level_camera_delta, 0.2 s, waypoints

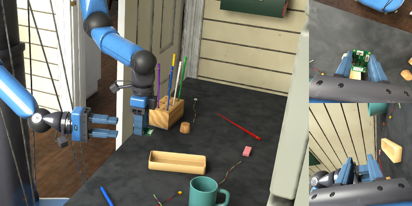R -89 643 1178, 100 0 -10, 0 100 0, 34. L -8 688 1264, 0 100 0, 29 0 96, 39. Base. Camera 799, 2 43 90, 100 -5 0

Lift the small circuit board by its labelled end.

R500500500 L501491480499469500490 B500500500
